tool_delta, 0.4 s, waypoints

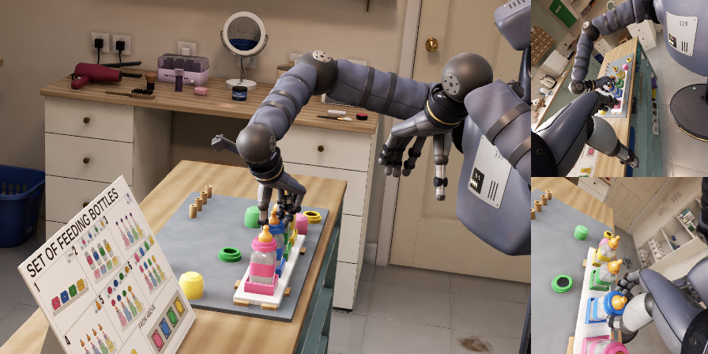R 64 655 1673, 0 100 1, 59 -1 81, 42, tips 16 16 125, 24 74 125, 6 73 126, -10 43 56, -22 41 51. L 285 442 1361, 0 100 0, 36 0 -93, 96, tips 15 12 123, 21 -106 124, 4 -106 125, -13 -107 122, -28 -104 102. Camera 784, 2 32 95, 100 -7 0

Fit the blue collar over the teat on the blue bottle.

R500500501500500511485t501521496i499488498m500491497r500499500l500500500 L499500500
